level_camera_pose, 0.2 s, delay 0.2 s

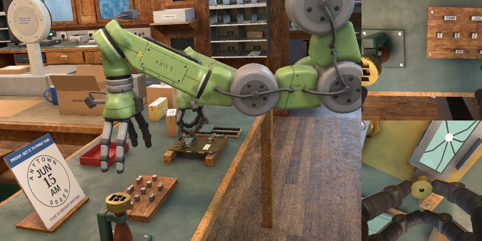R 1 471 1387, -4 98 21, -98 0 -20, 17, tips 18 -16 146, 18 17 146, -18 5 142, -18 -5 142. L -146 350 879, 0 100 0, 33 0 94, 126, tips 18 74 147, 18 -74 147, -18 -74 147, -18 74 147. Base. Camera 535, -2 30 95, 100 7 0
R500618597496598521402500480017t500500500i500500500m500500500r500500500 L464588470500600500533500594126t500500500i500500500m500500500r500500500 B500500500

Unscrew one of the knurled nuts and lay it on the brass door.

R497618594480598509462500408003t500513495i500481493m500492497r500508497 L463588470500600500533500594126
